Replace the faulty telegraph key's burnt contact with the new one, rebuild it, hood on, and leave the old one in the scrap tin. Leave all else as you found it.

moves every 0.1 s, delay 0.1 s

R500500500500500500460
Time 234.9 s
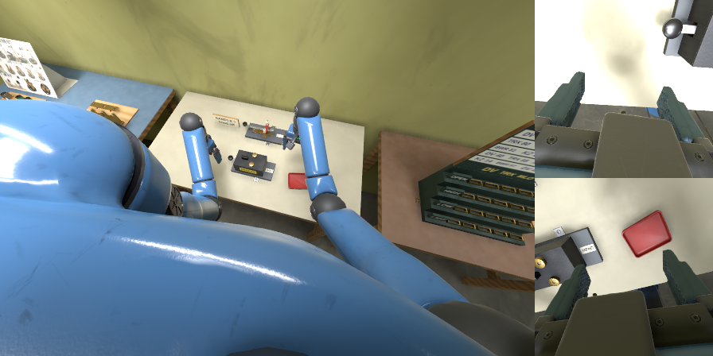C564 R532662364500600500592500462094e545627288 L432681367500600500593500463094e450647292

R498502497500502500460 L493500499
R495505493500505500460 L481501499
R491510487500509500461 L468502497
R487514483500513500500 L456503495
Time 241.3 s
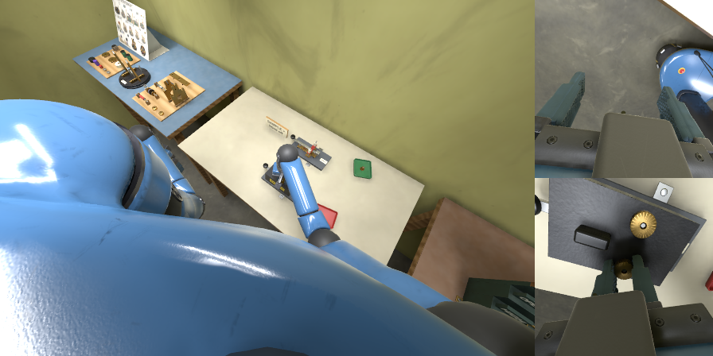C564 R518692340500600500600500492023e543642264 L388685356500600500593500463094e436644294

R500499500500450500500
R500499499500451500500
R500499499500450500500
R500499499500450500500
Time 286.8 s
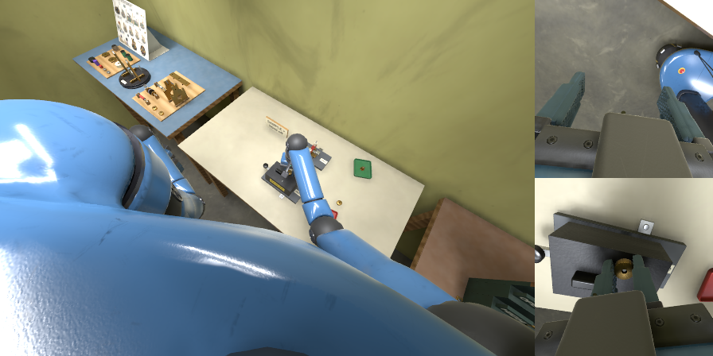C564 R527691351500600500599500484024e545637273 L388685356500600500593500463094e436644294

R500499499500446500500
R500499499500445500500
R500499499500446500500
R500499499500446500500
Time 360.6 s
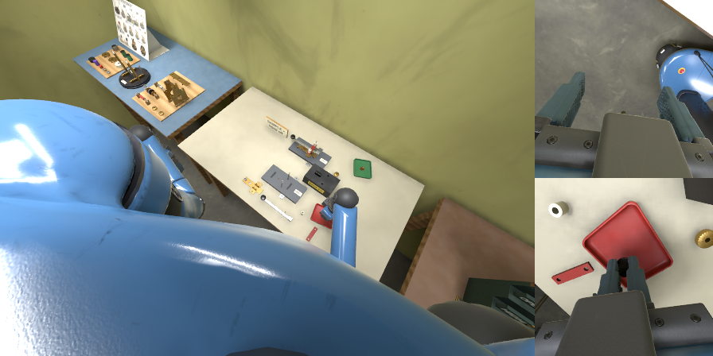C564 R568702302499600499580501560013e554650224 L388685356500600500593500463094e435644294

R500500500
hold
R500502500
R499512500
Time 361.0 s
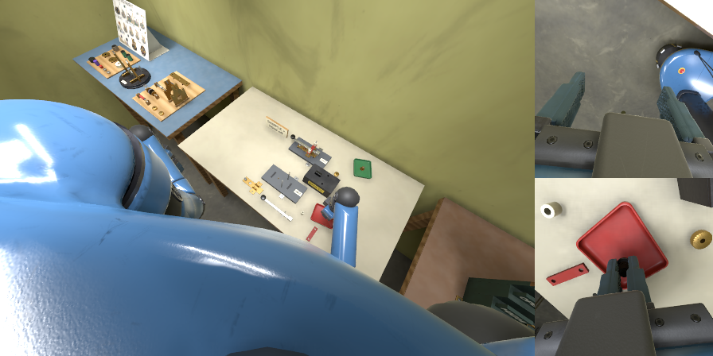C564 R568702303500600499580500560013e555650225 L388685356500600500593500463094e436644294

R499521500
R500517500501500500500
R500509500501500500514
hold
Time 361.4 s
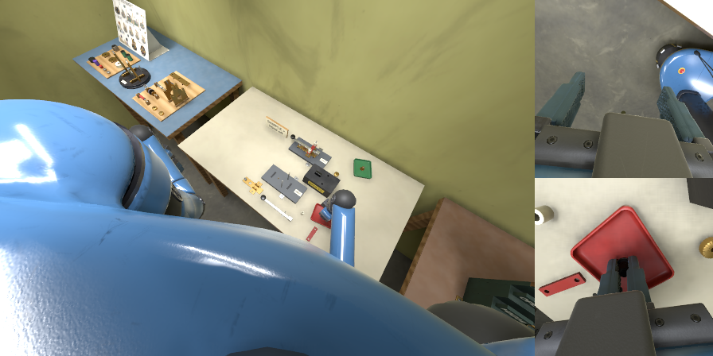C564 R568709303500600500580500560013e554650224 L388685356500600500593500463094e435644294

hold
hold
hold
hold
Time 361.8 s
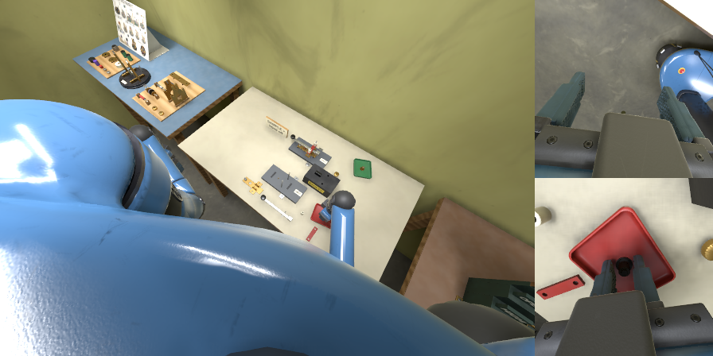C564 R568710303500600500580500560027e554650224 L388685356500600500593500463094e436644294

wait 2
R500488500
R501478500500501500500
R504482504501507500500
R508490510502513499500
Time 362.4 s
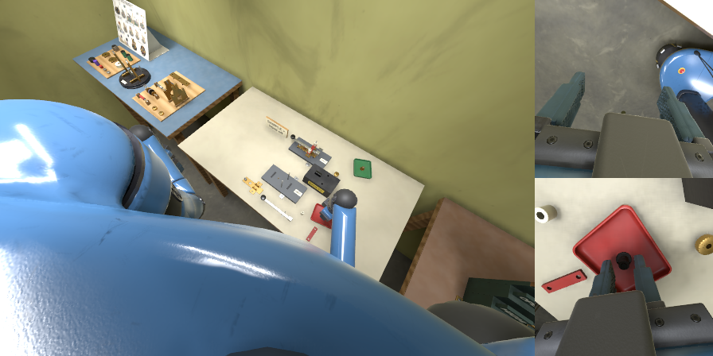C564 R568705303500600500580500560027e554650224 L388685356500600500593500463094e435644294

R516492518502516499500
R524492526502517499500
R529492532502516499500
R532491536502515500500
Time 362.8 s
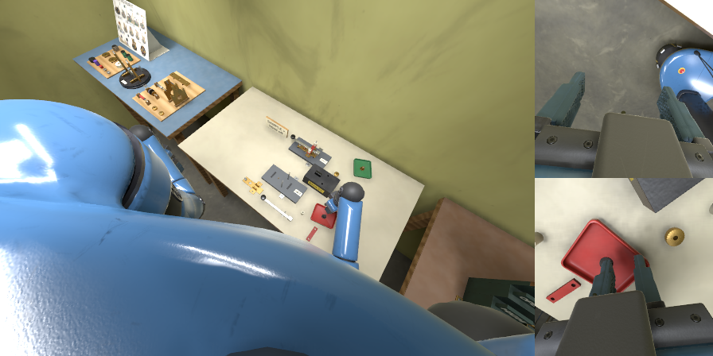C564 R575701311501600503592497540027e556650232 L388685356500600500593500463094e436644295

R534491538503515500500
R534492538503514499500
R534493537502513499500
R534493537502512500500
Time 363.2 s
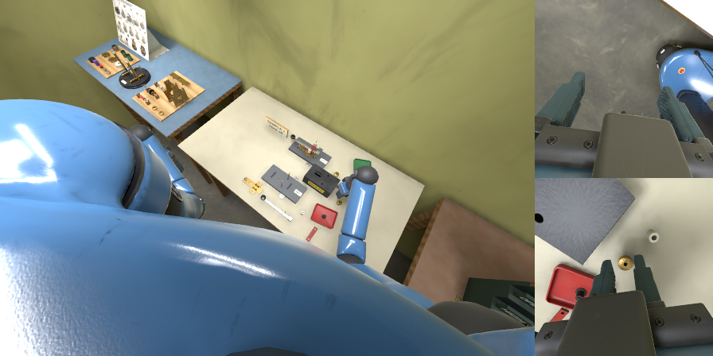C564 R590697327503600506598496518027e562647248 L388685356500600500593500463094e435644294

R534493537503512500500
R534493538503513499500
R533494538503513500500
R534495537503513500500
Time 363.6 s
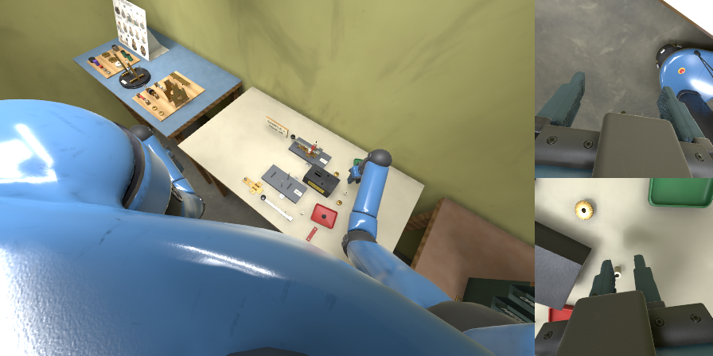C564 R603695342504600508600496501027e571640266 L388685356500600500593500463094e436644294

R533495536503515500500
R532496535504516500500
R527498531504516501500
R520499524504516501500
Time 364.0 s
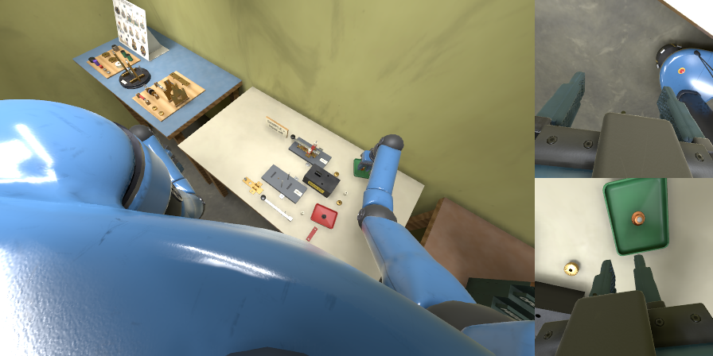C564 R620693360506599512597497475027e581628282 L388685356500600500593500463094e436644294

R513500514504514500500
R506502506503510500500
R502501502501506500500
R500499501
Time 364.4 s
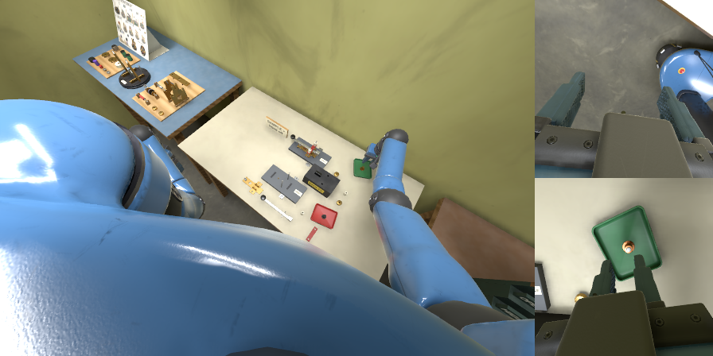C564 R627693368508599515590500456027e586619289 L388685356500600500593500463094e435644294

R499500500
hold
R500501500 L500500500
R500505500e500506499 L500505500e500505500
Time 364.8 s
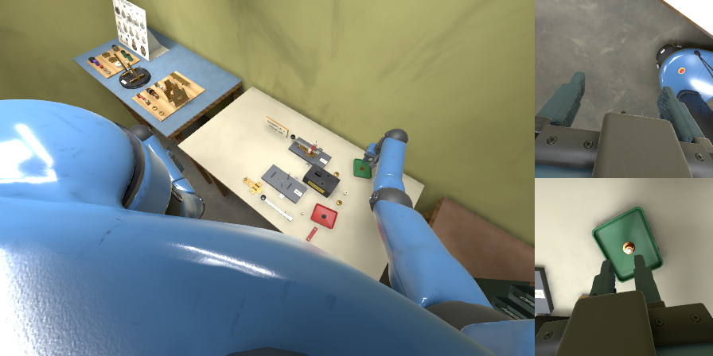C564 R627693368508599515589500454027e586619289 L388685356500600500593500463094e436644294

R500513500e500514499 L500513500e500514500
R500519499e500521499 L500519500e500520500
R500520500e500522499 L500520500e500521500
R500516500e500518499 L500516500e500517500
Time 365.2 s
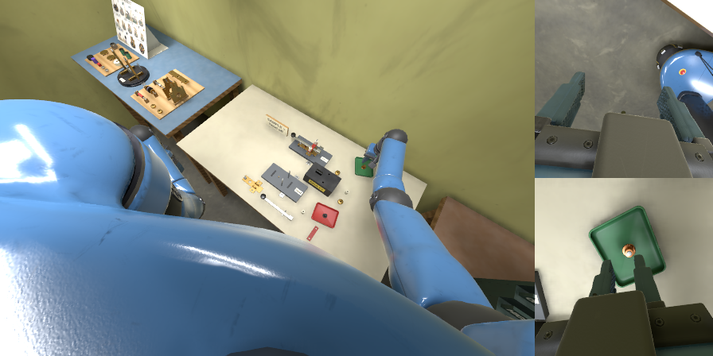C564 R627693368508599515589500454027e586619290 L388685356500600500593500463094e436644294

R500508500e500510500 L500508500e500509500
hold
hold
L500500499
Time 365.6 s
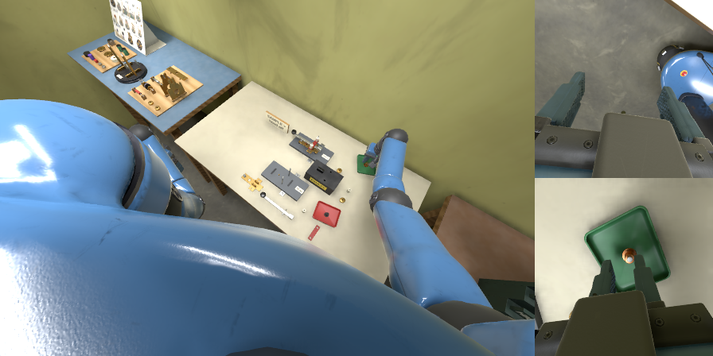C564 R627693368508599515589500454027e586619289 L388684356500600500593500463094e435644294

hold
hold
R500498500
R500495500
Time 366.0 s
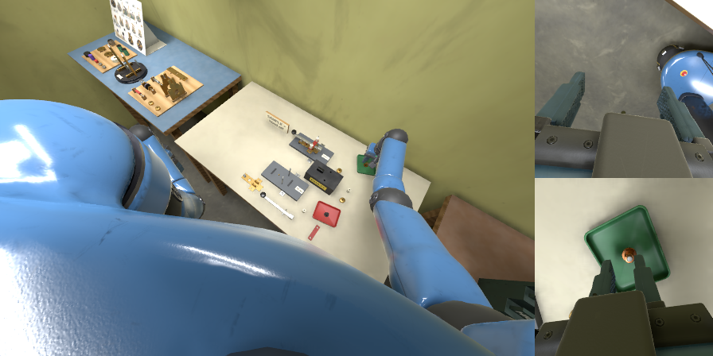C564 R627693368508599515589500454027e586619289 L388685356500600500593500463094e435644294

R504499501
R509507503501499500500
R508513503
R503516501
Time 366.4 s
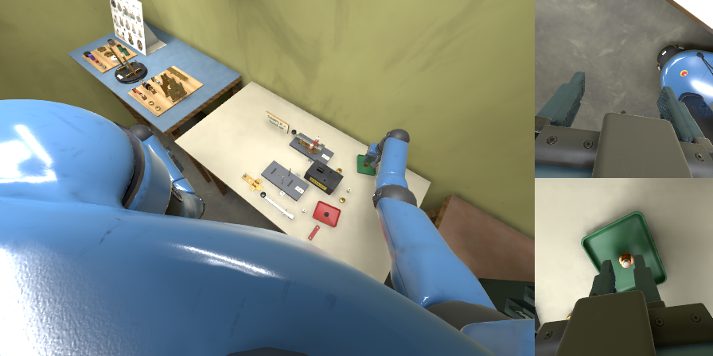C564 R629694369508598516589500455027e588617291 L388685356500600500593500463094e436644294

R501514500
R500509500
R499504500
hold
